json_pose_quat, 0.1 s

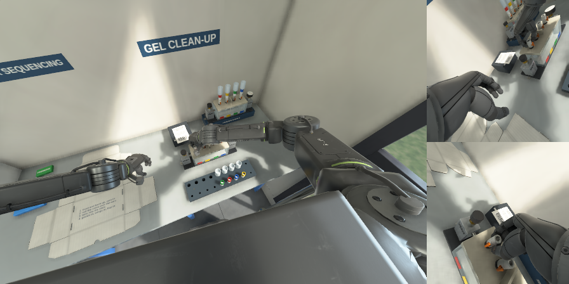R 514 -24 919, 1 -1 -100, 84 55 0, 5, tips 8 30 103, 20 52 106, 5 42 102, -8 36 47, -18 35 43. L 417 196 983, 0 0 -100, -95 30 0, 28, tips 13 -19 105, 20 -60 106, 5 -60 105, -8 -34 55, -18 -33 50. Base. Head -14 56. Camera 123 -16 1532, 54 -14 -83, -24 -97 0
{"right": {"position": [0.514, -0.024, 0.919], "rotation": [0.003, 0.475, 0.880, -0.001], "gripper": 0.005, "thumb": [0.008, 0.030, 0.103], "index": [0.020, 0.052, 0.106], "middle": [0.005, 0.042, 0.102], "ring": [-0.008, 0.036, 0.047], "little": [-0.018, 0.035, 0.043]}, "left": {"position": [0.417, 0.196, 0.983], "rotation": [0.000, 0.591, -0.807, 0.002], "gripper": 0.028, "thumb": [0.013, -0.019, 0.105], "index": [0.020, -0.060, 0.106], "middle": [0.005, -0.060, 0.105], "ring": [-0.008, -0.034, 0.055], "little": [-0.018, -0.033, 0.050]}, "base": [0.000, 0.000, 0.000], "head": [-0.244, 0.978]}

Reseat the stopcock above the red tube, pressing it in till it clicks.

{"right": {"rotation": [0.004, 0.476, 0.879, -0.002], "gripper": 0.010, "thumb": [0.009, 0.027, 0.103], "index": [0.020, 0.055, 0.106], "middle": [0.005, 0.046, 0.103], "ring": [-0.009, 0.036, 0.047], "little": [-0.017, 0.034, 0.043]}, "left": {"position": [0.417, 0.195, 0.983], "index": [0.020, -0.060, 0.105]}}
